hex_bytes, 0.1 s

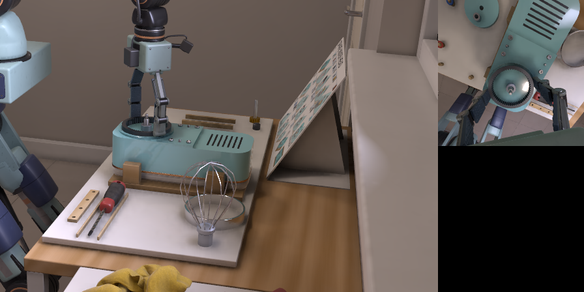R -126 504 1456, 0 100 1, 52 1 -85, 107. Base. Camera 1366, 2 35 93, 100 -6 0

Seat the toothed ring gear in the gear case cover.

7FB7FF809800800800272800800800
